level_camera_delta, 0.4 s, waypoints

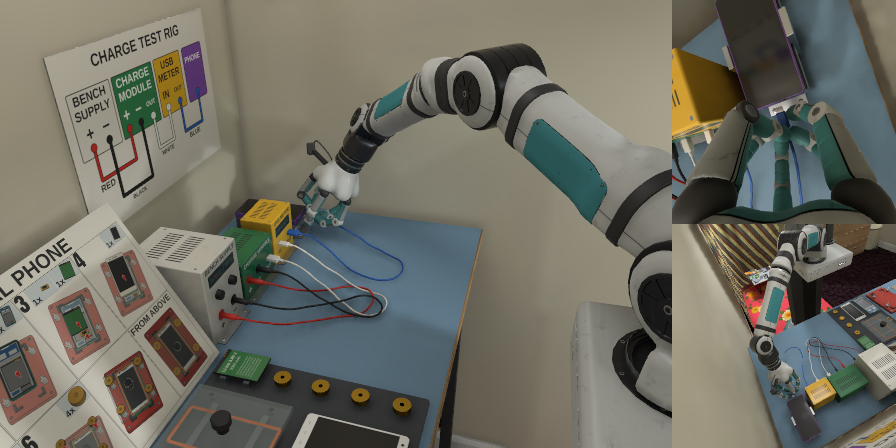R -73 607 1092, -51 86 6, 85 52 -10, 1, tips 0 -1 127, 18 -6 147, 9 9 132, -9 7 131, -17 -6 147. Base. Camera 647, -2 50 87, 100 4 0

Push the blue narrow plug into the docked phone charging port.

R497498501500501501499t500501498i499500500m495496495r504498498l499500500 B500500500
